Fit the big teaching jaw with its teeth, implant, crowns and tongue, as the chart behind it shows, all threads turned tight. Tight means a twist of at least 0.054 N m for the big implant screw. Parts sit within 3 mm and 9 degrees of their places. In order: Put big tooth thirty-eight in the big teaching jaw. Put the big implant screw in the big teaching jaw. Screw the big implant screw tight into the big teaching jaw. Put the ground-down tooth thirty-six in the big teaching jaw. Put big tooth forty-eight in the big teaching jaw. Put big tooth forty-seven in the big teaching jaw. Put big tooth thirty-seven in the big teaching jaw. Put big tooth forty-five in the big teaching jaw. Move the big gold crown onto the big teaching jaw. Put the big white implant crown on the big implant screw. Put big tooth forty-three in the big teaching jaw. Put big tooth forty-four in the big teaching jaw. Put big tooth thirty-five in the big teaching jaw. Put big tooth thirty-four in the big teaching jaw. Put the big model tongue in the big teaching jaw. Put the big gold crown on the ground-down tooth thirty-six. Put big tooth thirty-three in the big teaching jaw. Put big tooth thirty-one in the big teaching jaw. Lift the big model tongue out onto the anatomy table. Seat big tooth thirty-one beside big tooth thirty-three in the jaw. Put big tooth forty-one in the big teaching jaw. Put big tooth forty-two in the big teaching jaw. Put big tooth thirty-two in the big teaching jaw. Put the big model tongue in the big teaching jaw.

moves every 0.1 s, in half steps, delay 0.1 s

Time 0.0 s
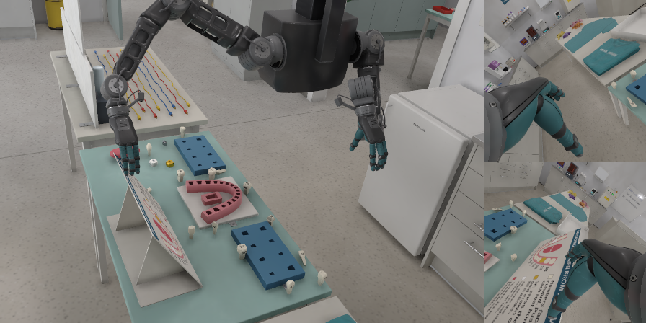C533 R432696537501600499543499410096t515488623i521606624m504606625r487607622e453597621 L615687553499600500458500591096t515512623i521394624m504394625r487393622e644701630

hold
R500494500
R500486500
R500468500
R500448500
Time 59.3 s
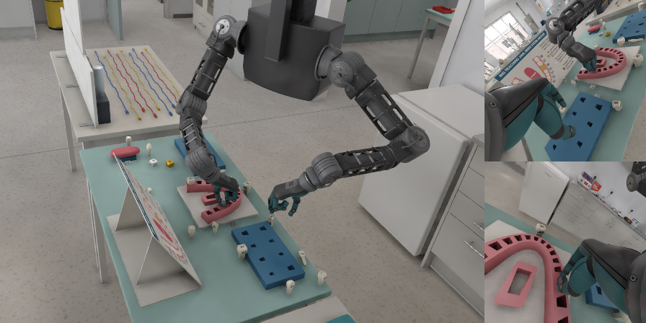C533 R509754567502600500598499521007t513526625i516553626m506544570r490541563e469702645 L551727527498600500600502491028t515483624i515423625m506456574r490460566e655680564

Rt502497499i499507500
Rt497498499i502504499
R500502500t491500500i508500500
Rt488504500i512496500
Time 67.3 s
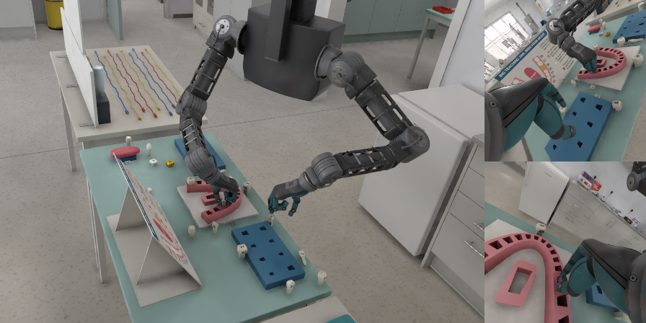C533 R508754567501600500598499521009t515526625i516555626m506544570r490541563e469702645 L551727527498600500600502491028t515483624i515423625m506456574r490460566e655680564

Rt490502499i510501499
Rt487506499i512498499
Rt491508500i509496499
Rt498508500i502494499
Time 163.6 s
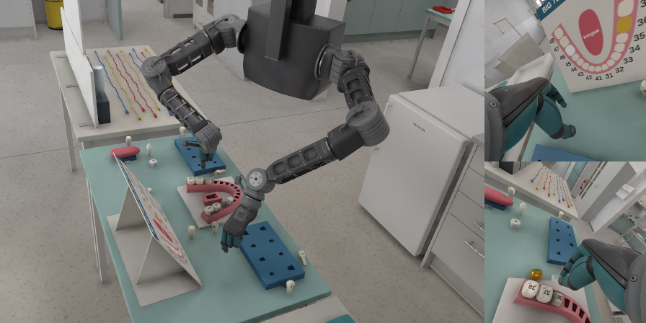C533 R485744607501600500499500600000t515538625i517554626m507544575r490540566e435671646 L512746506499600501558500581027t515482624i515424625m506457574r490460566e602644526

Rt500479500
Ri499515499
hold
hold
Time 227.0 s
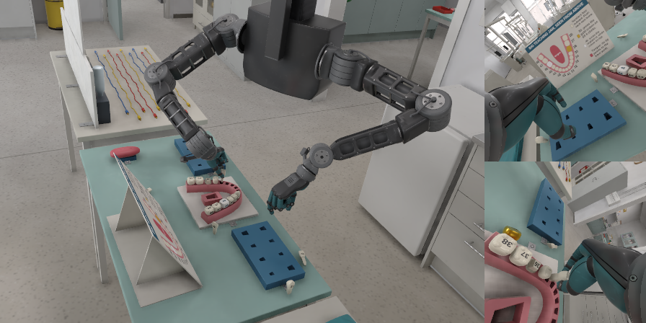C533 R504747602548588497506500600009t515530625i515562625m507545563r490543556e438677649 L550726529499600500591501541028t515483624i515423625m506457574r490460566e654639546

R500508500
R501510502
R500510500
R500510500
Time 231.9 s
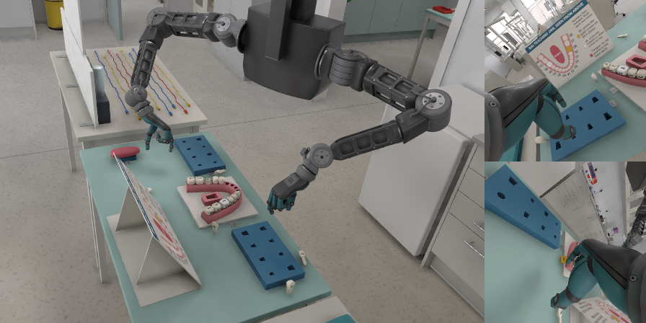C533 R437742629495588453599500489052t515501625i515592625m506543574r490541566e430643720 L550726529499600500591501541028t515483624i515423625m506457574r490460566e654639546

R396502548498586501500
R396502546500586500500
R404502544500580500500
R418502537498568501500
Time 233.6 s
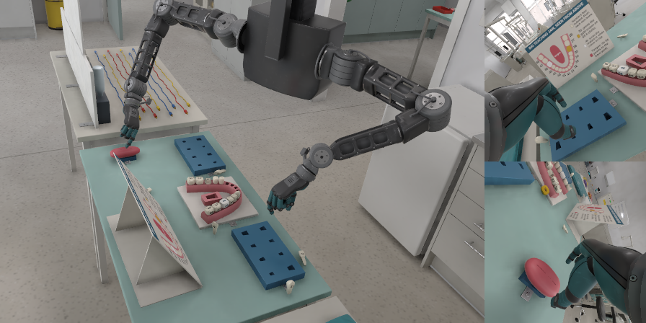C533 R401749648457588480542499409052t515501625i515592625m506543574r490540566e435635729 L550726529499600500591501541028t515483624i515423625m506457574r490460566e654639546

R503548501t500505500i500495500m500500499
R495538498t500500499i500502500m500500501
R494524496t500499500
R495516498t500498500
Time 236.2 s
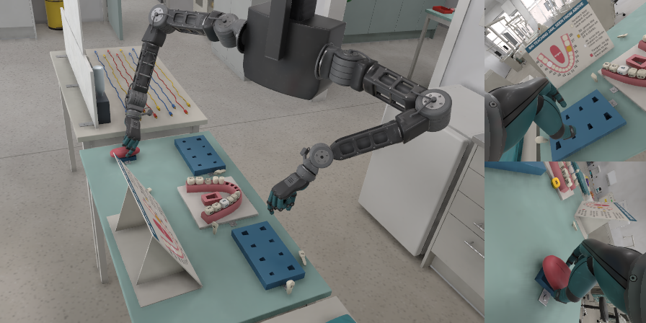C533 R402760648457588480542500409033t515513624i515577625m506544567r490541559e431642723 L550726529499600500591501541028t515483624i515423625m506457574r490460566e654639546

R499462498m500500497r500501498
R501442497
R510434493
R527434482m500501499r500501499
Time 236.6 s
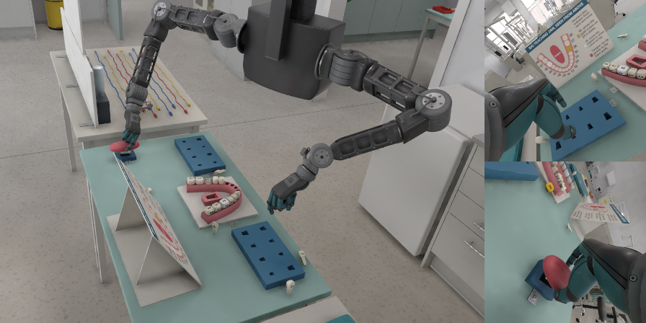C533 R402751647457588480542500409033t515513624i515577625m506544564r490542557e434638727 L550726529499600500591501541028t515483624i515423625m506457574r490460566e654639546

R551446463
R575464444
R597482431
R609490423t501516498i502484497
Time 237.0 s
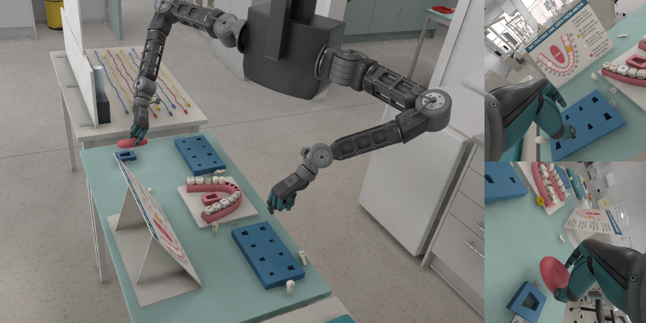C533 R418741637457588480542500409015t516524623i516565624m506545563r490543556e436634730 L550726529499600500591501541028t515483624i515423625m506457574r490460566e654639546

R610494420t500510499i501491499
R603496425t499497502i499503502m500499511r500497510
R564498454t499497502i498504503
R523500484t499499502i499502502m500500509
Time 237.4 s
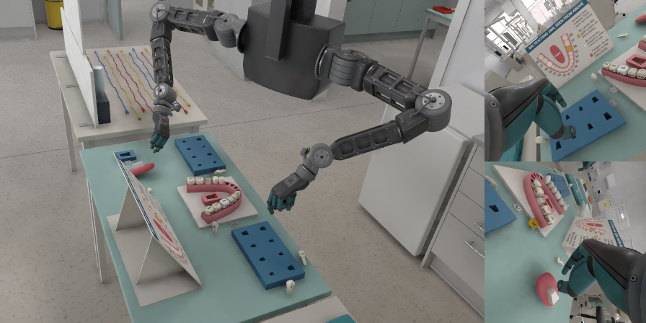C533 R437740623457588480542500409009t515529623i516562624m506543569r490540561e432640724 L550726529499600500591501541028t515483624i515423625m506457574r490460566e654639546

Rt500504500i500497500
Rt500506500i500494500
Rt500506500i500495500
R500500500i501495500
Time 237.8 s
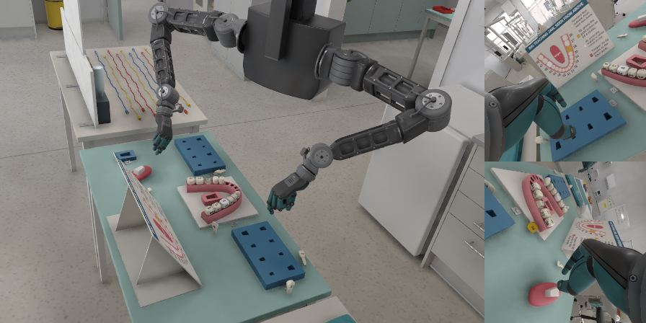C533 R438741622457588480542500409005t515532624i516560626m506544574r490540566e431641723 L550726529499600500591501541028t515483624i515423625m506457574r490460566e654639546

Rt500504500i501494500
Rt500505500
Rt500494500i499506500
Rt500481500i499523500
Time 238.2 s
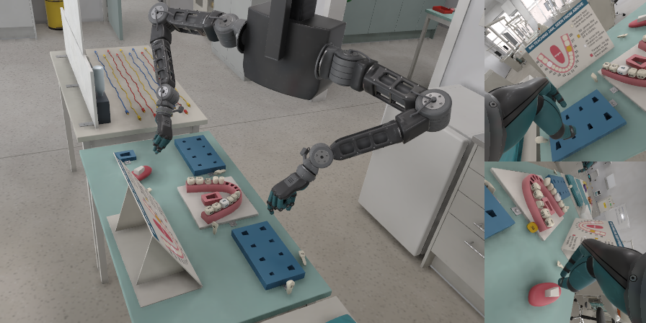C533 R438741622457588480542500409000t515537625i517554626m506544574r490540566e431641723 L550726529499600500591501541028t515483624i515423625m506457574r490460566e654639546

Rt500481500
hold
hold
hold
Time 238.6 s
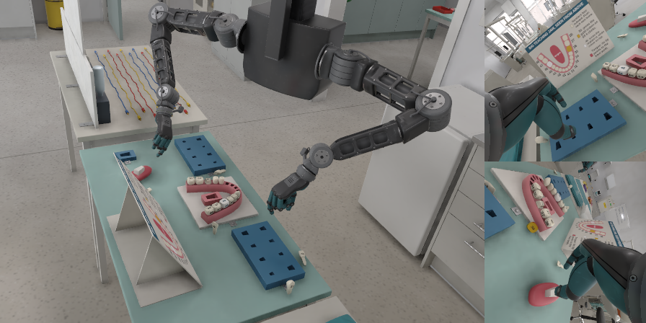C533 R438741622457588480542500409027t515518625i515577626m506544574r490540566e431641723 L550726529499600500591501541028t515483624i515423625m506457574r490460566e654639546

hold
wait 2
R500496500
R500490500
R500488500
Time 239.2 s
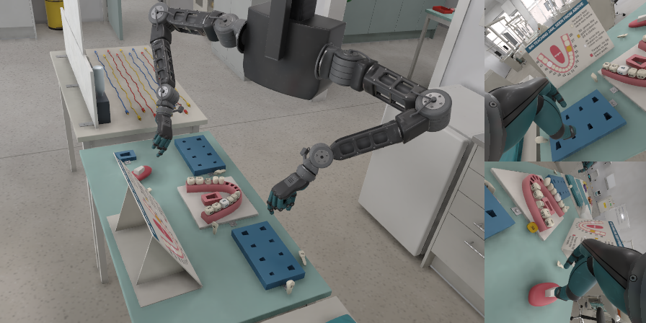C533 R438740622457588480542500409028t515517625i515577626m506544574r490540566e431641723 L550726529499600500591501541028t515483624i515423625m506457574r490460566e654639546

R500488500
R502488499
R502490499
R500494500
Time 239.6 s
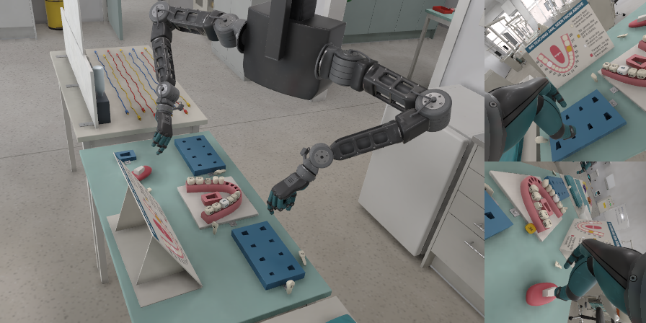C533 R438738622457588480542500409028t515517625i515577626m506544574r490540566e432640724 L550726529499600500591501541028t515483624i515423625m506457574r490460566e654639546

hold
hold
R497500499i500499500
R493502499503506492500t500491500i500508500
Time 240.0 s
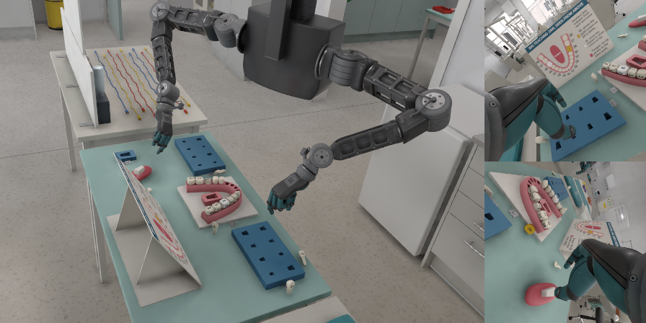C533 R438737622457588480542500409028t515517625i515577626m506544574r490540566e432640724 L550726529499600500591501541028t515483624i515423625m506457574r490460566e654639546

R486506498507512483500
R478508496510516475500
R472508494511520468500
R469508496511524463500
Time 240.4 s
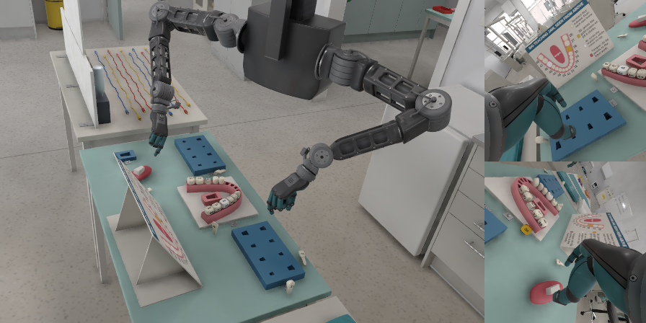C533 R434739622471595490532499405041t515508625i515585626m506544574r490540566e431640723 L550726529499600500591501541028t515483624i515423625m506457574r490460566e654639546

R469510496510524462500
R470510497509524460500
R470510497507524461500
R470510497506526459500
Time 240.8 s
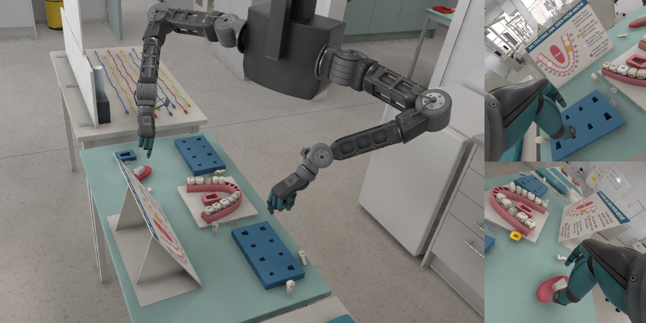C533 R428741622498600499515499401041t515508625i515585626m506544574r490540566e429642719 L550726529499600500591501541028t515483624i515423625m506457574r490460566e654639546

R467512497503526458500
R465514497500526455500
R463514498499528453500e496526484
R462518499496532448500e498538483
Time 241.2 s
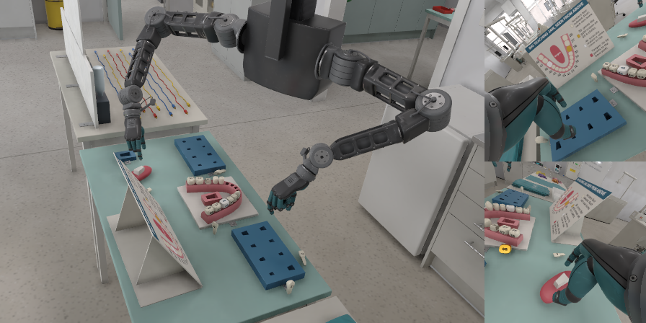C533 R423743621526597498498499400041t515508625i515585626m506544574r490540566e428644716 L550726529499600500591501541028t515483624i515423625m506457574r490460566e654639546

R456522502493536441500
R455520500487536444500
R459516498484532450500e506556481
R463518498483530453500e519572488
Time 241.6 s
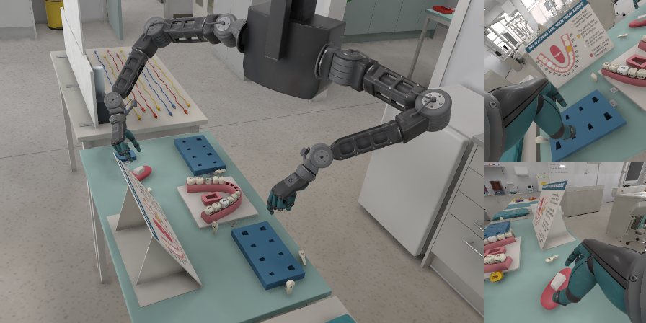C533 R414747620562575479471498404041t515508625i515585626m506544574r490540566e428656711 L550726529499600500591501541028t515483624i515423625m506457574r490460566e654638546

R467520501483530453500e529588490
R468522503479532454500e537594488
R468520503479530459500e540590482
R477516503484522468500e533568481
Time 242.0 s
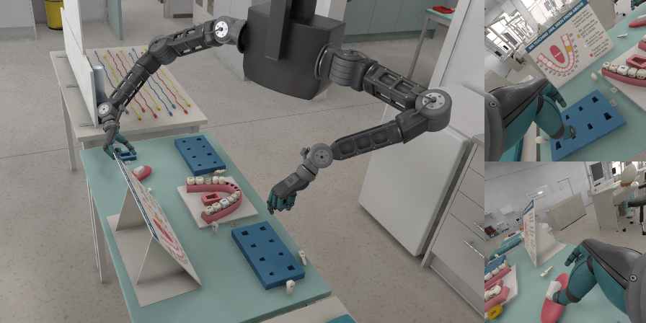C533 R408750620575551458452498412041t515508625i515585626m506544574r490540566e433670709 L550726529499600500591501541028t515483624i515423625m506457574r490460566e654639546

R487510500488514481500e521542485
R493504499
R497500499499502498500
hold
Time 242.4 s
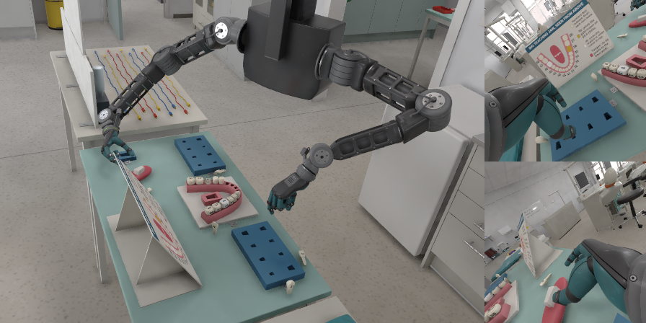C533 R405751620577538448445499417041t515508625i515585626m506544574r490540566e438680706 L550726529499600500591501541028t515483624i515423625m506457574r490460566e654639546

hold
R506504499t500503500
R515510499t500509500i500495500m500500499r500501499
R529520499500498500500t500504500i500499500m500499500r500501500e517518507
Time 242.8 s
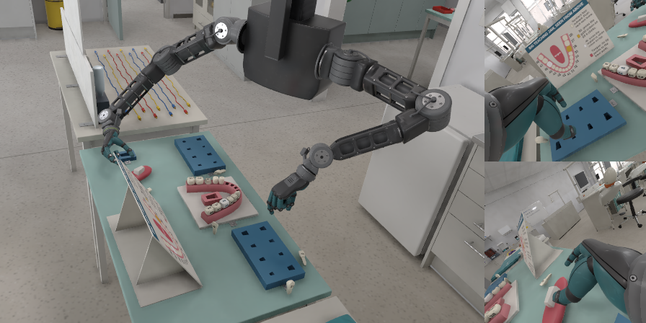C533 R406751620577538448445499417039t515510625i515585626m506544574r490540566e438680706 L550726529499600500591501541028t515483624i515423625m506457574r490460566e654639546

R539526498t500509499i500492499m500500498r500500499e525526510
R543528496500498500500t500496500i499501500m500500501r500500501e527528509
R538526492e525524505
R531522486i500504500m500500501e523524502
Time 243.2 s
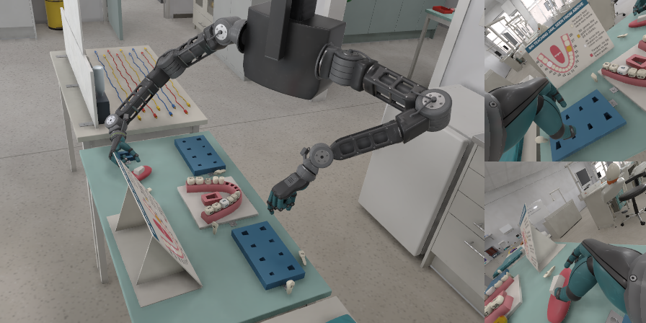C533 R415757619577538449446499416035t515513625i515582626m506543574r490540566e444686708 L550726529499600500591501541028t515483624i515423625m506457574r490460566e654638546

R528518484e520524499
R521512487e517518498
R512506492e513512498
R505504497e506506499
